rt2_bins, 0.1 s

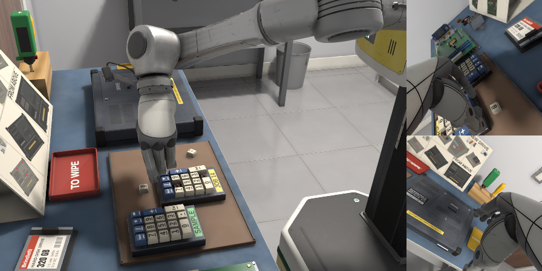R 563 -179 257, 0 0 -100, 100 0 0, 104, tips 9 -10 133, 25 112 135, 7 113 135, -11 113 131. L 753 280 55, -1 0 -100, -6 -100 0, 9, tips 17 -33 123, 18 -70 125, 7 -47 80, -11 -43 71. Camera 826 956 569, -21 -82 -54, -97 23 2

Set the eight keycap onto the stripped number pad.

0 128 128 128 128 128 128 0 128 128 128 128 128 128 128 128 128 128 128 128 131 127 127 128 128 127 234 128 128 128 128 128 128 128 128 128 128 128 128
